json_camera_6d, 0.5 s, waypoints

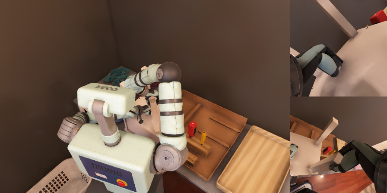R 48 33 1242, 9 71 69, 97 -23 11, 28, tips 13 14 105, 16 54 106, 4 54 105. L 54 107 1521, 42 45 79, -67 74 -7, 0, tips 18 -37 68, 14 -44 106, 5 -37 62. Base. Camera 1373, -9 -72 -69
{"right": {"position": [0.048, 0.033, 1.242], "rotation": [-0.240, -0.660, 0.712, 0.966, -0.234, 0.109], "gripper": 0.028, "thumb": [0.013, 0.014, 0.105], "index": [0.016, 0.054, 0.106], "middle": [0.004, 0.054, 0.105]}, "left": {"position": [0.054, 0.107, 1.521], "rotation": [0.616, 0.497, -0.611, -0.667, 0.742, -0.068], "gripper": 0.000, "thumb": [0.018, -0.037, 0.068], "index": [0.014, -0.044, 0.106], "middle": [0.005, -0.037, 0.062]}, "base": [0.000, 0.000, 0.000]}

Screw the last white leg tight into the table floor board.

{"right": {"position": [0.049, 0.032, 1.242], "rotation": [-0.222, -0.662, 0.715, 0.971, -0.220, 0.098], "gripper": 0.013, "thumb": [0.014, 0.043, 0.097], "index": [0.016, 0.035, 0.098], "middle": [0.004, 0.044, 0.102]}, "left": {"position": [0.055, 0.112, 1.528], "rotation": [0.618, 0.498, -0.608, -0.672, 0.736, -0.079], "gripper": 0.000, "thumb": [0.018, -0.037, 0.067], "index": [0.014, -0.044, 0.104], "middle": [0.004, -0.036, 0.062]}, "base": [0.000, 0.000, 0.000]}
